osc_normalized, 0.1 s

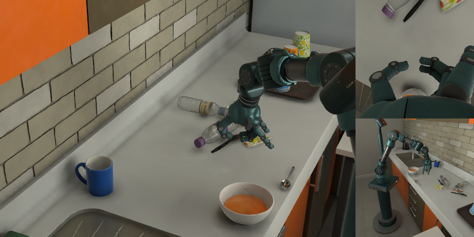R 608 129 116, 26 8 -96, -20 -97 -13, 22, tips 0 -23 128, 35 101 130, 12 17 130, -12 18 130, -35 101 130. Camera -797 786 1042, 83 -28 -49, -31 -95 1

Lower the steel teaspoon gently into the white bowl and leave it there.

[-0.041, -0.121, -0.011, 0.000, 0.057, -0.097, 0.64, 0.000, 0.000, 0.000, 0.000, 0.000, 0.000, 0.000, 0.000, 0.000, 0.000, 0.000, 0.000, 0.000, 0.000, 0.000]
